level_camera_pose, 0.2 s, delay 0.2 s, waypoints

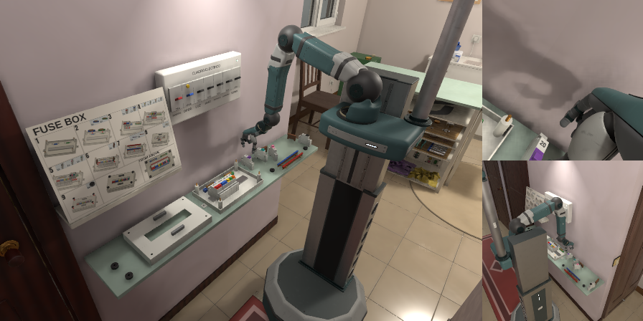R 58 818 1336, -5 100 -2, -67 -2 74, 36, tips 15 12 125, 15 82 125, 6 43 74. Base. Camera 936, 1 56 83, 100 -3 0
R514704584495600498433498574036t500500500i500500500m500500500 B500500500

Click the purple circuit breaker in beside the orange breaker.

R514707584495600498433498574037t500499500i500500499
